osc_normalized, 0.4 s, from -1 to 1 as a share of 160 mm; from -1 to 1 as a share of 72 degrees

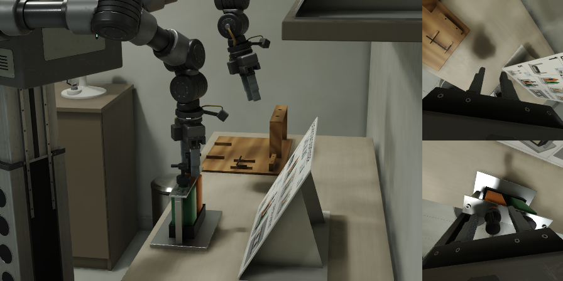R 464 59 158, 0 0 -100, 83 -55 0, 67. L 456 360 282, 28 7 -96, 80 -58 19, 34. Camera 1508 -1240 733, -58 76 -29, 80 60 -1

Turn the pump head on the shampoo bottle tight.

[0.003, 0.001, 0.003, 0.000, 0.000, 0.002, 0.66, 0.000, 0.000, 0.000, 0.000, 0.000, 0.000, 0.39]
